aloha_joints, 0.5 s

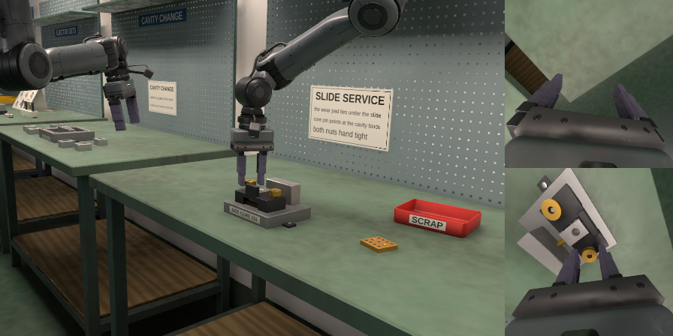R joints 20 54 -71 112 -58 -47 101, 234 -245 80, 0 0 -100, -43 90 0, 36. L joints -4 -5 -7 107 13 -97 87, 426 164 179, 11 -14 -98, -99 -6 -10, 94. Torso joints 649. Base. Camera -834 -458 336, 96 19 -20, 20 -98 2
[-0.071, -0.089, -0.125, 1.867, 0.222, -1.687, 1.518, 1.00, 0.355, 0.945, -1.237, 1.947, -1.016, -0.821, 1.757, 0.39, 0.649, 0.000, 0.000, 0.000]

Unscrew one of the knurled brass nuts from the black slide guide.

[-0.071, -0.089, -0.127, 1.867, 0.222, -1.686, 1.519, 1.00, 0.340, 0.945, -1.219, 1.947, -1.021, -0.824, 1.855, 0.00, 0.649, 0.000, 0.000, 0.000]
